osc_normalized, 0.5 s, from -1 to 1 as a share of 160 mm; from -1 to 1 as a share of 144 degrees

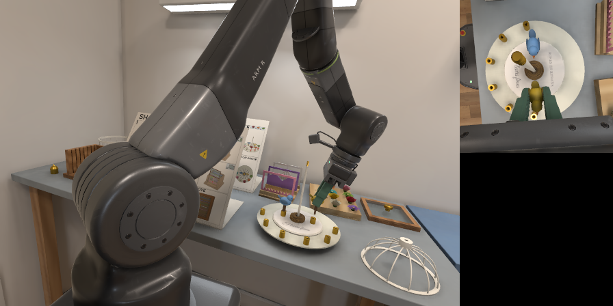R 469 -261 903, 2 31 -95, 100 -7 0, 20. Base. Camera -157 -173 1162, 93 26 -25, 29 -95 9

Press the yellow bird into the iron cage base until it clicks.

[0.006, 0.010, -0.132, 0.000, 0.000, 0.000, 1.00, 0.000, 0.000, 0.000]
